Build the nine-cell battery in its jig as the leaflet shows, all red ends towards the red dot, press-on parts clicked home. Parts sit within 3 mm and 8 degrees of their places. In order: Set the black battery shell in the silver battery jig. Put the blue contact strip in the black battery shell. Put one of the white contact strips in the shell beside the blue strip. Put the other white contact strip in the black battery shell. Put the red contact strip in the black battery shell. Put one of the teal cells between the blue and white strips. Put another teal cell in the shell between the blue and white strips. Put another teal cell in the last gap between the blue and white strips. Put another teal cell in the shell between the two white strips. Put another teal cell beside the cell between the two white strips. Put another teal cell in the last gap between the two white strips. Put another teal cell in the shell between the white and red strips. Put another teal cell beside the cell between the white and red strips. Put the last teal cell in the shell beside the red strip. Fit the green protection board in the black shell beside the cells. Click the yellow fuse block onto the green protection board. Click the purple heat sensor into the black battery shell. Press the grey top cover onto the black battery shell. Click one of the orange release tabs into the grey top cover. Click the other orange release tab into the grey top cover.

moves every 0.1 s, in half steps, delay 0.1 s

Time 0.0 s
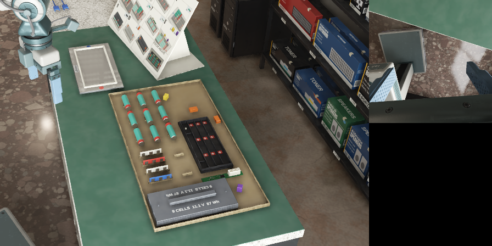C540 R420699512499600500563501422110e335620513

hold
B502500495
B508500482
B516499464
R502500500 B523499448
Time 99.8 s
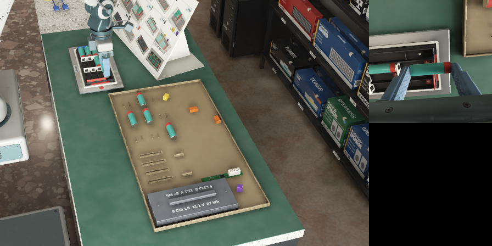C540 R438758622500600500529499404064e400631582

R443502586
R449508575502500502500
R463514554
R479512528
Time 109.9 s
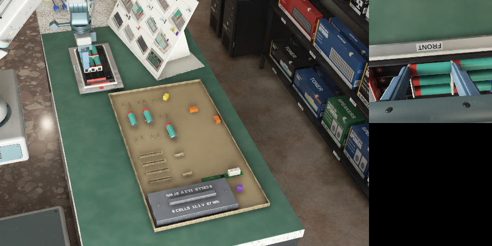C540 R421766637500600500470500596064e421643577

hold
hold
R500502500500500500511
hold
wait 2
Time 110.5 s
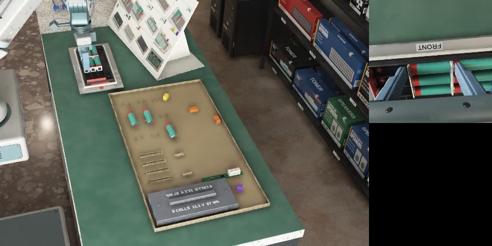C540 R421766637500600500470500596075e421643577

R502496498
R505480493500506500500
R511468484500520500500
R523472463500546500500
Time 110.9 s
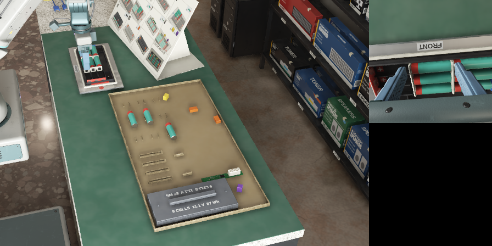C540 R422764637500600500472500596075e421642576

R535484447500568500500
R539492440500578500500
R541496439500580500500
R541500437500580502500
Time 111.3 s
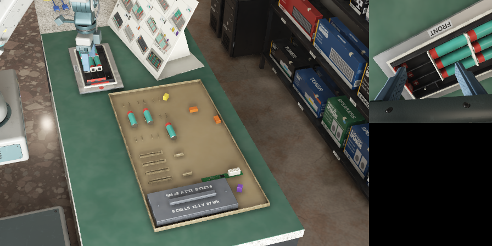C540 R429760625500600500523500597075e415635568

R543500437500580502500
R541500437500580500500
R541500439500580500500
R541500439500580500500
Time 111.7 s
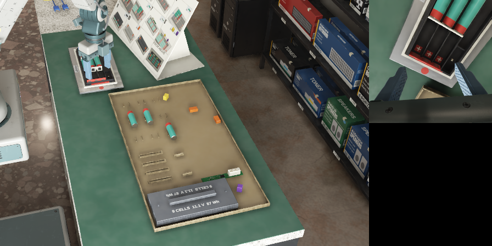C540 R438760612500600500574500567075e412632564

R543500437498580500500
R541500437500580500500
R541500439500580500500
R541500437500580500500
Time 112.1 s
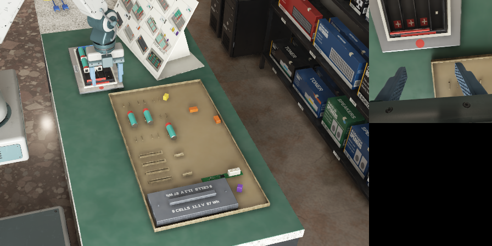C540 R445760601500600500598500521075e411631561

R541500437500578500500
R541500439500578500500
R541500439500580500500
R541502437500580502500
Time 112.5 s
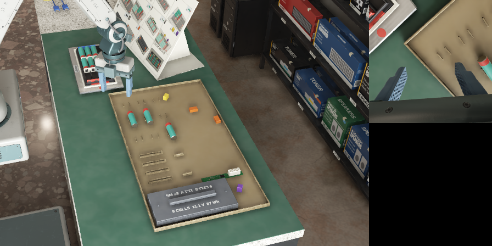C540 R455760586500600500590500456075e411630558

R541502437500580500500
R541504439500578500500
R536506444500572500500
R528512456500556500500
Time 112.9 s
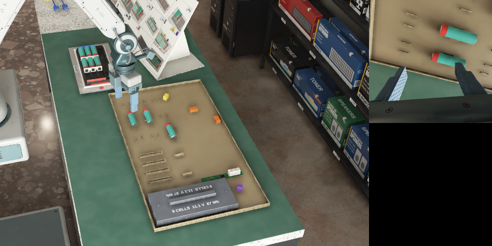C540 R463760575500600500556500417075e413631557

R517514472500536500500
R510508488500516500500
hold
hold
